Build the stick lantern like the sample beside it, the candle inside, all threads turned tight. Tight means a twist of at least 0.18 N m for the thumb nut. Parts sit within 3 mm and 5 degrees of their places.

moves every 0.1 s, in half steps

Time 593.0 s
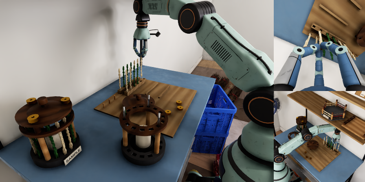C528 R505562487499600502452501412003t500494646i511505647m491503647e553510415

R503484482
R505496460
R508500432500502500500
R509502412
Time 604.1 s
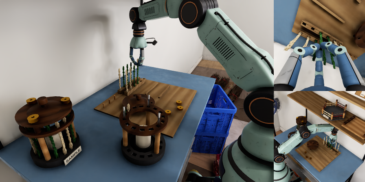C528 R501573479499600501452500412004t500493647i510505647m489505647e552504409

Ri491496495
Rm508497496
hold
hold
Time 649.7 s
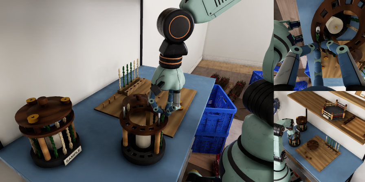C528 R522572357498600503448497586011t500488646i514505647m487502645e599469363

Rt500493500i503503499m496503501
Ri504504499m496505501
Rt500494501i504505499m497506501
Ri501503500
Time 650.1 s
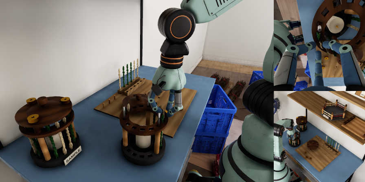C528 R522572357498600503449497586021t500482646i517509646m483507646e600469363

R500498500i500501500
R500482502i499500501m500501500
R498468506m500501500
R497470522500506500500
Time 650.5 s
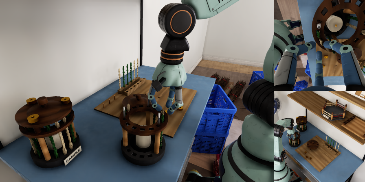C528 R522569358498600503449497586023t500481647i517510647m483509646e602469363

R493478542500512500500
R490486568500518500500
R489492588500522500500
R485494599500526500500
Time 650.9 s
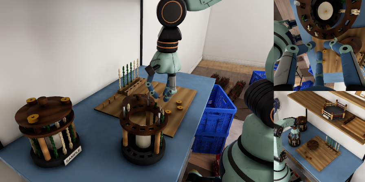C528 R521565372499600502460497592023t500481647i517510647m483509646e601469360

R481494603500528500500
R473494605500530500500
R465496603502530502500
R457500599502530502500
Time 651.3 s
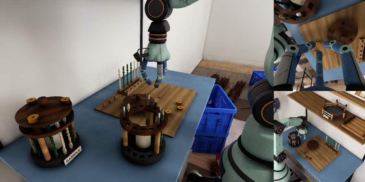C528 R515564394499600502481498598023t500481647i517510647m483509646e590470360

R449502594502530500500
R441504592502530500500
R437506588500528500500
R437506586500528500500
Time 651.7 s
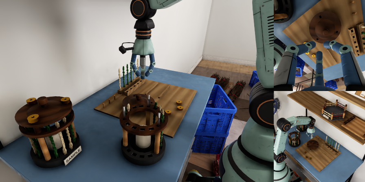C528 R504564414500600501503499600023t500481647i517510647m483509646e573474369

R435506584502530502500
R435506584502530502500
R437506584500528500500
R437506586500528500500
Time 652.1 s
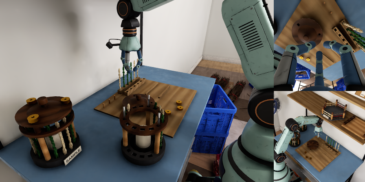C528 R490565433500600501525499597023t500481647i517510647m483509646e558484382

R437506584500528502500
R440506578500528502500
R448506568502524500500
R463506547502516500500
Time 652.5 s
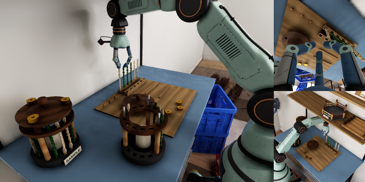C528 R477566451500600500544500590023t500481647i517510647m483509646e544500395

R477506529502510502500
R490504514
hold
R500500500500500500500
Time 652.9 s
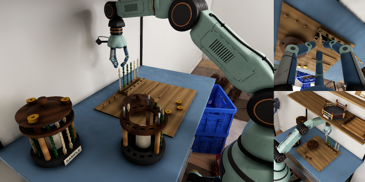C528 R474567455500600501548499588023t500481647i517510647m483509646e541505399

hold
hold
R498514498
R498526498
R498530498
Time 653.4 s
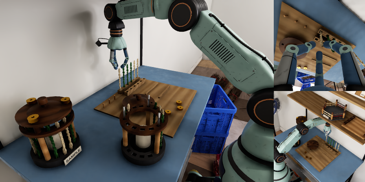C528 R474570454500600501548499588023t500481647i517510647m483509646e541506399

R500524500
R500514500
hold
hold
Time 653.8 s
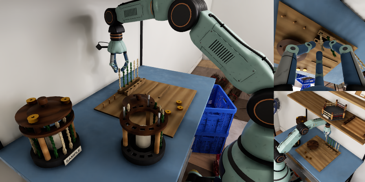C528 R474573454500600501548499588023t500481647i517510647m483509646e541506399

Rt500506500i495497500m504498500
hold
Rt500506500i495497500m504498500
Rt500506500i495497500m504498500
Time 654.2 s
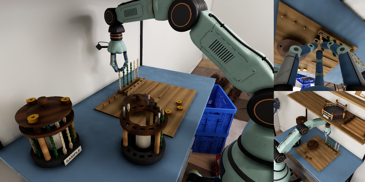C528 R474573454500600501548499588012t500488647i512507647m487507646e541506399

Rt500506500i495497500m504498500
Rt500506499i495497499m504498500
Rt500502499i498499498m501499499
Rt500503498i494497496m505498497
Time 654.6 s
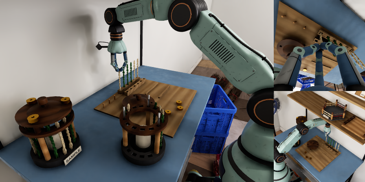C528 R474573454500600501548499588005t500493646i510505647m488506647e541506399

Rt500504497i492496495m508497495
Rm507497496
hold
Rt500502499
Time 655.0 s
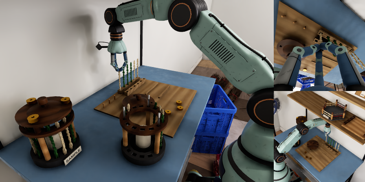C528 R474573454500600501548499588003t500494645i509504646m489505646e541506399

Rm506498497
R500496500
R500486500
R500472500
R500458500
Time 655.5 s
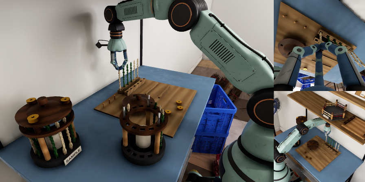C528 R474570454500600501548499588003t500494645i509504646m489505646e541506398

R500450500
R500458500
R502470498500498500500
R504486488500488500500
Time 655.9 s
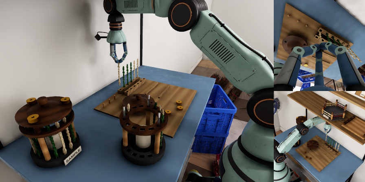C528 R474561454499600501548499588003t500494645i509504646m489505646e541505398

R509498474500476500500
R515504458500460500500
R522504443498448500500
R528502437498444500500
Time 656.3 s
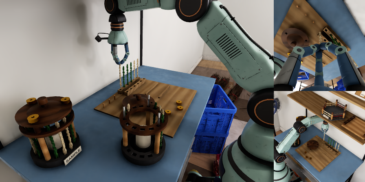C528 R477561445499600501521499598003t500494645i509504646m489505646e546496392

R530500437500440500500i492498497
R532500437500440500500
R536498435500438500500
R538496437500438500500m507498497
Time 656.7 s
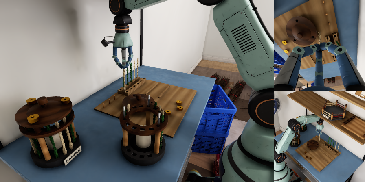C528 R484561431499600501475499597003t500494645i509504646m489505646e555485382

R540494439498438500500
R540494439498438500500i492498496
R540494437500438500500
R538492437500438500500
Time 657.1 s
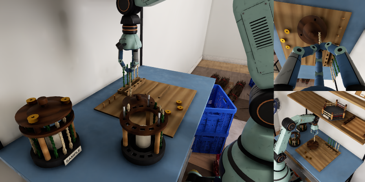C528 R493560417498600501434498575003t500494645i509504646m489505646e566478373

R536490439500440500500
R532486437500440500500
R526478433498438500500
R520468429498438498500
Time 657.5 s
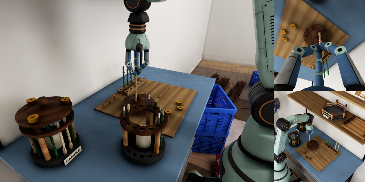C528 R500557403498600500407498537003t500494645i509504646m489505646e576473366

R512462430500438498500
R504454428500438500500
R500446426500440500500
R496440424498440500500
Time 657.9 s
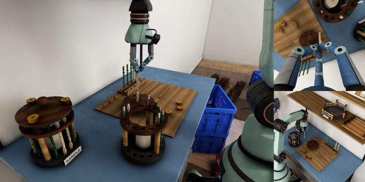C528 R501547387498600501400498491003t500494645i509504646m489505646e584471362

R492440428498442500500
R492452438500452500500
R492468450500460500500
R495496468498474500500
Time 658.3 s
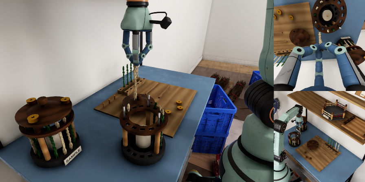C528 R499537373498600500411498454003t500494645i509504646m489505646e586470362

R497518482498486500500
R498518492
hold
hold
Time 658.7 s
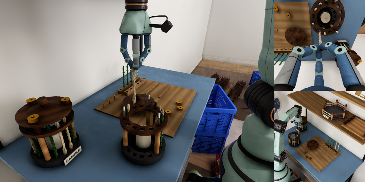C528 R499539371498600500414498449003t500494645i509504646m489505646e586470362

hold
R500502498
R498504496
R498506496
R500506500
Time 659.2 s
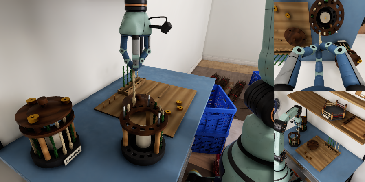C528 R498540370498600499414498449003t500494645i509504646m489505646e586470362

R500506500m507499497
R500508500
R500510500i491497495
R500510500
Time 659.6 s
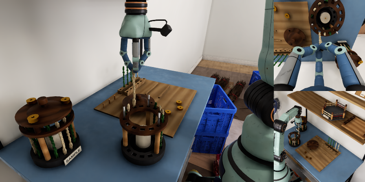C528 R499542370498600499414498449003t500494645i509504646m489505646e586470362

R500506500
Ri492498496
hold
Rt500502499
R500502500m507498497
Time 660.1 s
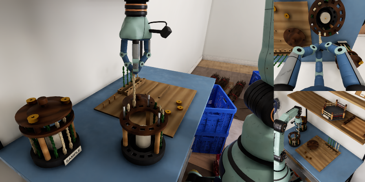C528 R499543370498600499414498449003t500494645i508504646m489505646e586470362

R500518502498498502500
R502534504
R502546504498500502500
R502554502498500502500
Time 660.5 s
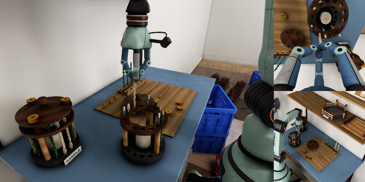C528 R499551371496600498414496448003t500494645i508504646m489505646e585470362

R502566502
R500570500
R500560500
R500548500
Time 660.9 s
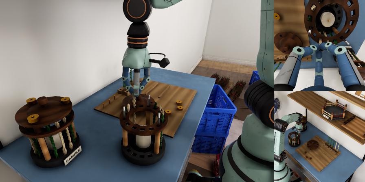C528 R499564371496600498415496448003t500494645i508504646m489505646e582471362

R500534500
R500522500
R500516500t500501500
R502516500
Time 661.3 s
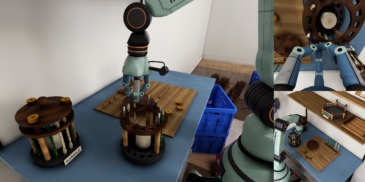C528 R499570371496600498415495448003t500494645i508504646m489505646e580472363

R500510500
hold
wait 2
R500506500
R500512500i494498497m506499498
